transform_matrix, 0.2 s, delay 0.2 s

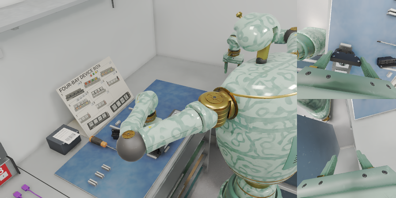R 501 -353 118, 0 -1 -100, 90 43 0, 61. L 321 364 112, 0 0 -100, 91 42 0, 85. Base. Camera -416 779 904, 72 -41 -56, -54 -84 -8
right matrix: -0.427 0.904 -0.001 0.501 0.904 0.427 -0.008 -0.353 -0.006 -0.005 -1.000 0.118; gripper: 0.061
left matrix: -0.421 0.907 0.004 0.321 0.907 0.421 -0.002 0.364 -0.003 0.003 -1.000 0.112; gripper: 0.085
base: 0.000 0.000 0.000

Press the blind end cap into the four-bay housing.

left matrix: -0.434 0.901 -0.002 0.318 0.901 0.434 -0.003 0.364 -0.002 -0.003 -1.000 0.088; gripper: 0.075
